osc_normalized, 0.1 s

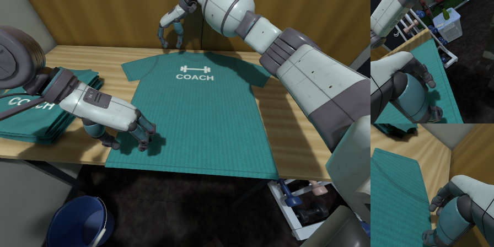R 964 -375 65, 6 -6 -100, 64 77 0, 45, tips 21 25 153, 30 91 154, 6 91 154. L 483 -11 90, 0 -1 -100, 46 89 0, 45, tips 22 -25 153, 30 -91 154, 6 -91 154. Base. Head -30 52. Camera 243 -38 421, 53 -31 -79, -50 -87 0

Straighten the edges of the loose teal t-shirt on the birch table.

[0.011, -0.004, -0.025, 0.000, 0.000, 0.000, 0.25, 0.000, 0.000, 0.000, 0.000, 0.000, 0.000, 0.000, 0.000, 0.000, -0.022, -0.038, -0.051, 0.006, -0.005, -0.046, 0.24, 0.000, 0.000, 0.000, 0.000, 0.000, 0.000, 0.000, 0.000, 0.000, 0.000, 0.000, 0.000, 0.000, 0.000]
